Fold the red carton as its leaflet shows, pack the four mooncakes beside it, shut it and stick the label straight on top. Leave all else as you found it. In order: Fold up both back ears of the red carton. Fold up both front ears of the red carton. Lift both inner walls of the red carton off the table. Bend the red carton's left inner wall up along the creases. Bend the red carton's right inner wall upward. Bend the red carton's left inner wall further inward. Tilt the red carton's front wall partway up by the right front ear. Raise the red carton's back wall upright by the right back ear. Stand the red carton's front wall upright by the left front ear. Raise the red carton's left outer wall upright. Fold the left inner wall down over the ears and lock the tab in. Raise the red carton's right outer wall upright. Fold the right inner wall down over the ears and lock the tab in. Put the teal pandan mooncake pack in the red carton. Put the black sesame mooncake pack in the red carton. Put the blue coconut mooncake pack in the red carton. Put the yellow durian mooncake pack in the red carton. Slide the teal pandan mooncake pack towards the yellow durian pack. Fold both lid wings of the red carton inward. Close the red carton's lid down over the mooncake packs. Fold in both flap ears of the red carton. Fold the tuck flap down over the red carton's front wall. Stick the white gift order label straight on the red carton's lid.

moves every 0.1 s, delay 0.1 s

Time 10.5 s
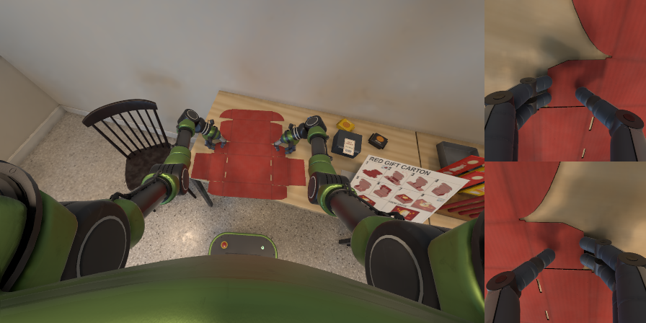C564 R553720376484599501598516493030t500479645i512526648m488526648e564639293 L466720381517599499598483493029t500521646i512475648m488475647e443639301

R496487498500500502500i500491498m500491498 L503487498500500498500i500507499m500507499
R496485498500500503500i500490497m500490497 L504485497i500509498m500509498
R495484498500500504500i500489497m500489497 L504484497500500497500m500510498
R494484498500500504500i500488497m500488497 L505484498500500496500i500511497m500511497
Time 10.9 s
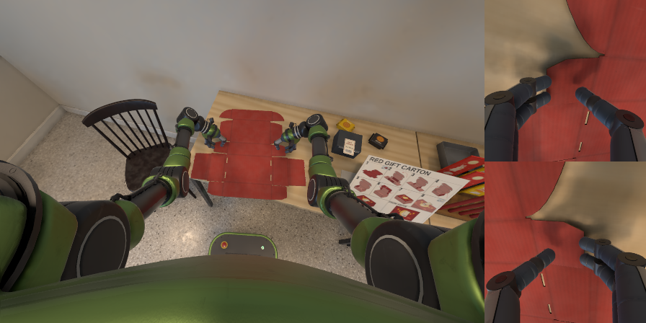C564 R552716375482598501598518493029t500479645i512525648m488525648e564640291 L467716381518598499598482493029t500521646i512475648m488475648e443640300

R492484499500500504500i500488497m500488497 L507483498499500496500i500511497m500512497
R489483499500500504500i500487497m500488497 L510483498499500496500i500512497
R487483499500500504500i500487496m500487496 L512483498500500496500i500512497m500512497
R486484499500499504500i500487496 L513485498500500496500i500512496m500512496
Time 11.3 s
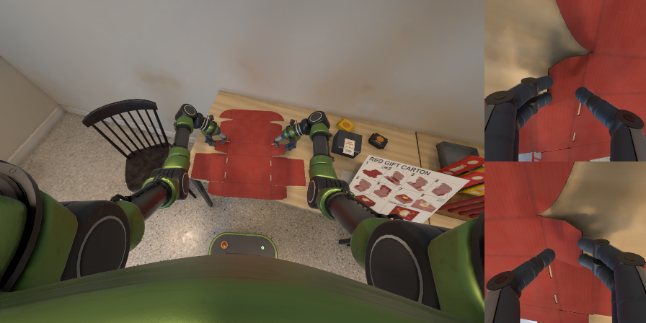C564 R551710376479598502598521493027t500479645i512523647m488523647e564641290 L468710381521598499598479493027t500521646i512477647m488477647e443641299

R488491499500499504500 L511490498
Ri500490497m500490497 L508496498m500510497
Ri500493499m500494499 Lm500506499
R496503498i500496500 Li500503500
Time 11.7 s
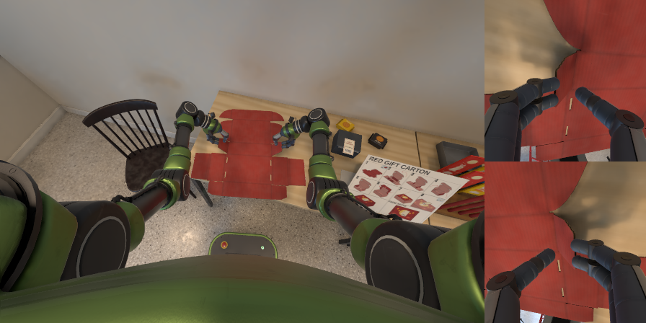C564 R548706376477597502597523493018t500479645i512514644m488514644e563642290 L471706382523597499597477493019t500521646i512486644m488485644e443642298

Ri500499501m500499501 Li500501501m500501501
Ri500501502m500501502 Li500499502m500499502
R498505498i500502502m500503502 L501504499i500498502m500498502
R507509497499500500500i500503502m500504503 L492508499i500497502m500497502
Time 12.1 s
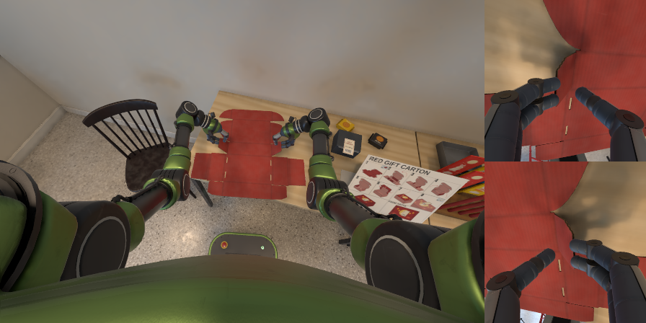C564 R548706377476597502597524493018t500479645i512514645m488514645e564642290 L471706382523597499597477493019t500521646i512485645m488485645e443642299

R517514497499500499500i500503502m500504502 L483513500500500501500i500497501
R521519497i500502501 L478518500i500498501m500498501
R520520497500500499500m500502500 L479520500500500501500i500498500
R514522497i500502500 L485523499500500501500i500498500m500498500
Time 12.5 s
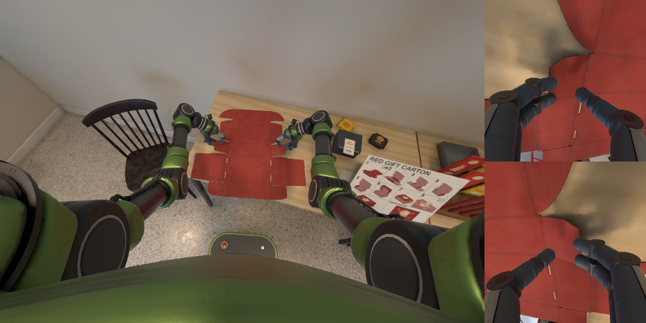C564 R553711375477597501597523493023t500479645i512518647m488519647e565641290 L466710381522597498597478493023t500521646i512482647m488482647e442641298

R506524496 L493525498m500498500
R496519498501500501500 L503519498500500499500
R488509500501500502500 L512508498500500498500
R482494501 L518493498
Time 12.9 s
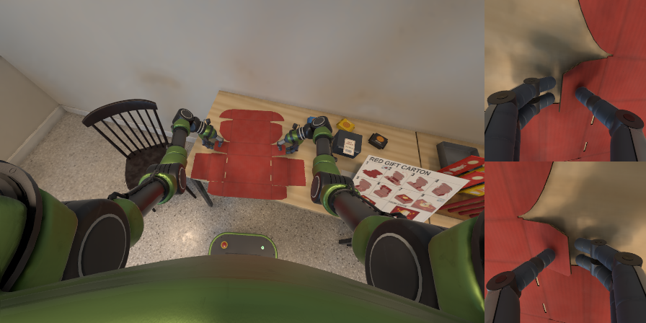C564 R555718375477597501597523493024t500479645i512520647m488520647e567639293 L464718381522597498597477493024t500521646i512480647m488480647e440639301

R479482500500500501500 L521482497
R477475500 L523475497500500499500
R475474500 L524474496
R473477500500500501500 L527478496
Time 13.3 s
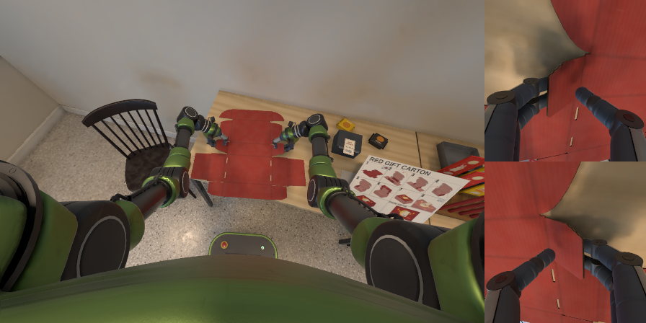C564 R548713375476597502597524493025t500479645i512521647m488521647e564641291 L471713381524597498597476494025t500521646i512479647m488479647e443641299

R471481501500500502500 L529481497500500498500
R469486502500500503500 L531486498500500497500
R468491501500500505500 L532491497500500495500
R467497501501500507500 L533497496500500493500
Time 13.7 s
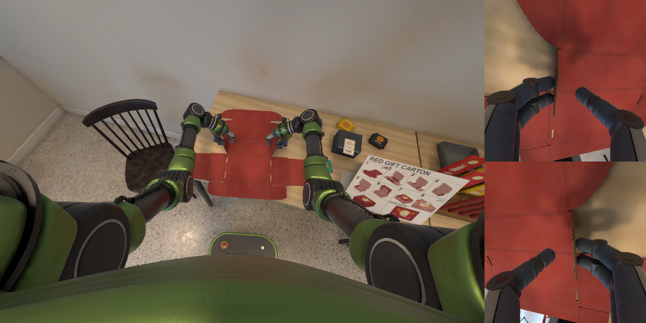C564 R538707376474597502596526493025t500479645i512521647m488521647e561642289 L481707380526597498596474493025t500521646i512479647m488479647e446642297

R468503500501500510500i500499499 L532503496500500490500m500501500
R470510501501500513500m500499499 L530510497499500487500
R472516501501500515500 L528516497499500484500i500501500
R476522501501500515500 L524522498499500485500m500502499
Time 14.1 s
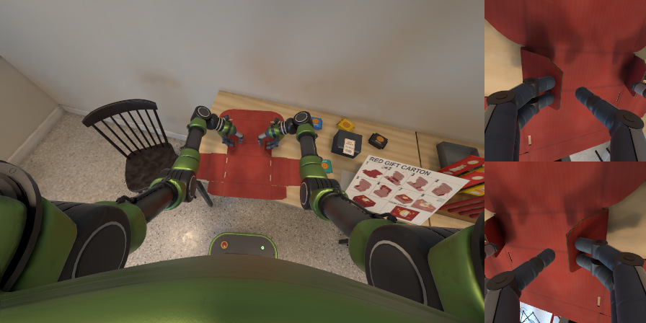C564 R527708377463593502593537494025t500479645i512521646m488521647e558642290 L492708379537593497593463494025t500522646i512479647m488479647e448642298

R481525501501500513500 L519525498499500487500
R488519499 L511519498500500492500
R496508499 L504508498500500497500
R506492498500500498500 L494492499501500502500m500499500
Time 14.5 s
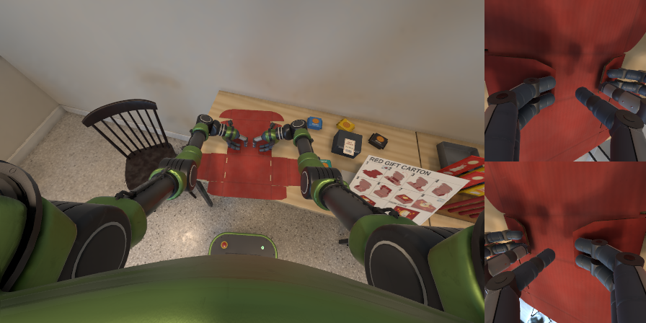C564 R520716377451587503587550494024t500479645i512520646m488520646e558637297 L498716379550587496586450494024t500522646i512480647m488480646e449637304

R515480497500500493500i500500501m500501501 L485480499501500507500i500499500
R521473496500500490500 L479473499501500510500
R523470496500500489500 L476470499501500511500
R525468496499500488500 L474468499501500512500
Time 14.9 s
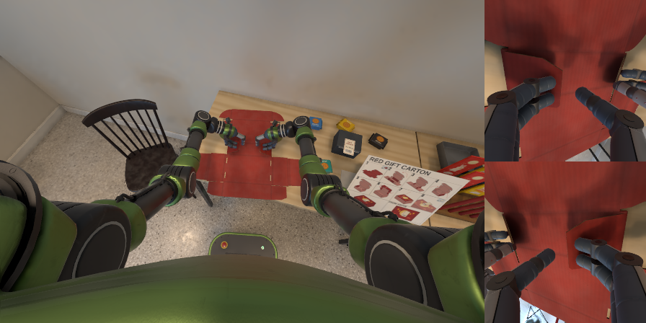C564 R525710377457590503590543494025t500479645i512520647m488521647e559640293 L494710379543590497590457493025t500522646i512480647m488479646e448640300

R527467494499500487500 L472467498501500513500
R529470485499500487500 L470470489500500513500
R530476474499500488500 L467476478500500512500
R529486460499500491500 L466486464500500509500
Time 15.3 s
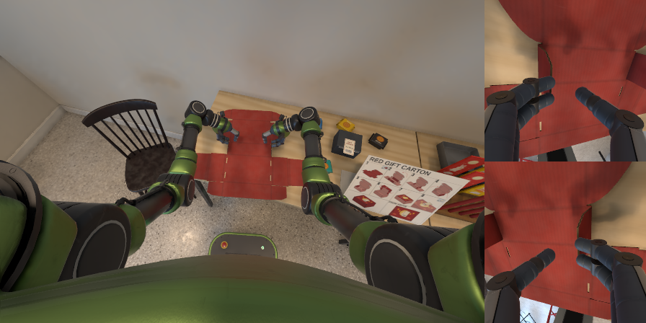C564 R535700374471596502596529494025t500479645i512520647m488521647e559643286 L484699377529596498595471493025t500522646i512479647m488479646e447643294

R528493450499500493500 L465493454501500507500
R526500443499500495500 L466500448500500506500
R524503441499500495500 L468503445500500505500
R521506441 L471506444
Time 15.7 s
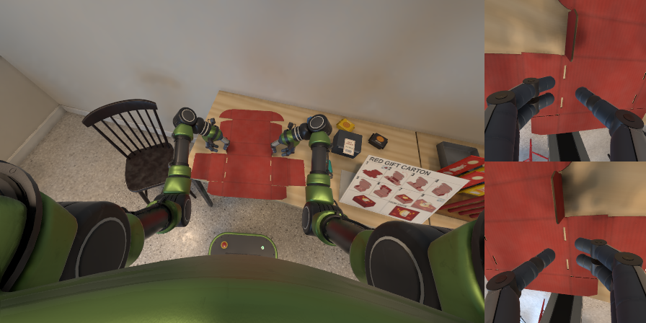C564 R545697358479598502598521493025t500479645i512520647m488521647e560650272 L471697363521598499598479493025t500522646i512479647m488479646e444650280

R518508441499500497500 L475508443500500503500
R514511440 L478511442
R511513439 L482513441
R508515438 L483515440
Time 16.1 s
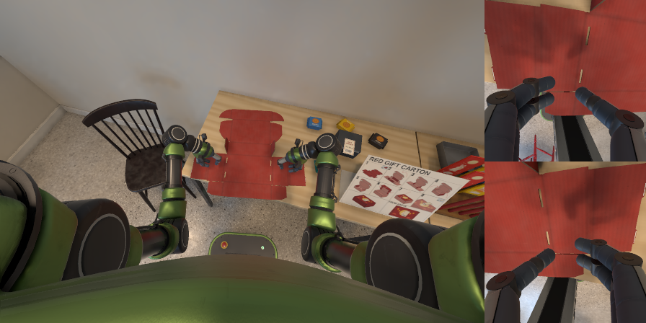C564 R551700337482598501598518493025t500479645i512520647m488521647e558654254 L463700344518598500598482493025t500522646i512479647m488479646e444655262

R507515441 L486515443
R504510458 L490511460
R502505478 L495505479
hold
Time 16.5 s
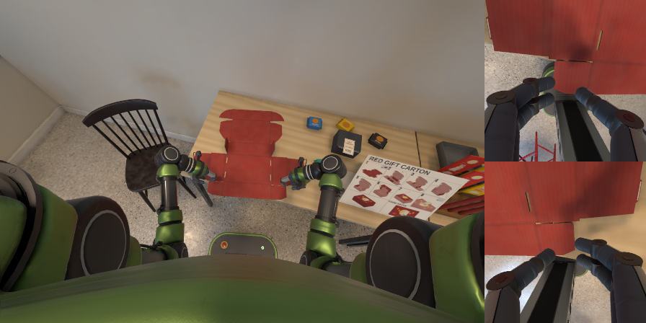C564 R553705320482598501598518493025t500479645i512520647m488521647e553655238 L458705327517598500598483493025t500522646i512479647m488479646e446655245

hold
hold
hold
hold
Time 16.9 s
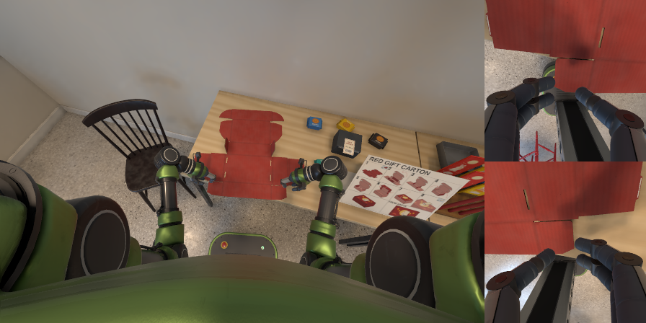C564 R553705319482598501598518493025t500479645i512520647m488521647e553655236 L458705326517598499598483493025t500522646i512479647m488479646e446655242

R498514498 L500515498
R497529498 L499529498
R496537498 L499537499
R496533499 L500533499
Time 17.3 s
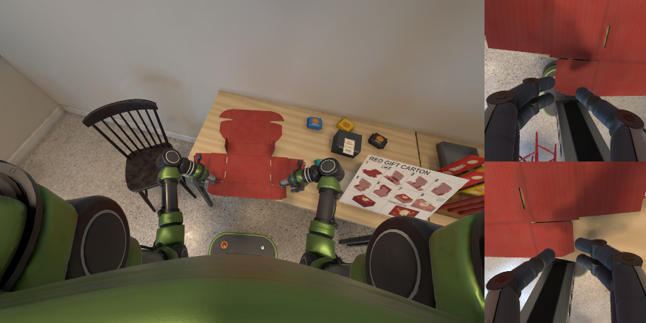C564 R553711319482598501598518493025t500479645i512520647m488521647e553655236 L458711326517598499598483493025t500522646i512479647m488479646e446655243

R497526499 L501526499
R498520499 L502521498
R499512498
R499506499 L501506499
